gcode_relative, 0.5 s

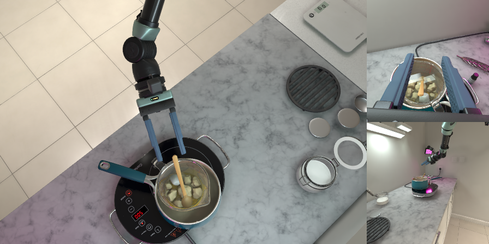R 632 -148 325, 84 -36 -41, -40 -92 0, 44. Camera 847 -249 1089, -31 21 -93, 65 76 -4

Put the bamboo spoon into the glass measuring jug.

M2
